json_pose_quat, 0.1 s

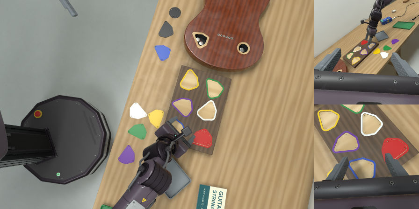R 612 -222 71, 56 21 -80, 35 -94 0, 80. L 478 198 328, 22 -93 -29, -91 -9 -39, 110. Camera 504 -238 993, 6 14 -99, 93 -37 0
{"right": {"position": [0.612, -0.222, 0.071], "rotation": [0.057, -0.935, -0.169, -0.308], "gripper": 0.080}, "left": {"position": [0.478, 0.198, 0.328], "rotation": [0.264, 0.510, -0.620, 0.535], "gripper": 0.110}}

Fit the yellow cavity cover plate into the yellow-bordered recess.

{"right": {"position": [0.599, -0.208, 0.071], "rotation": [0.031, -0.942, -0.095, -0.320]}, "left": {"rotation": [0.263, 0.510, -0.620, 0.535]}}
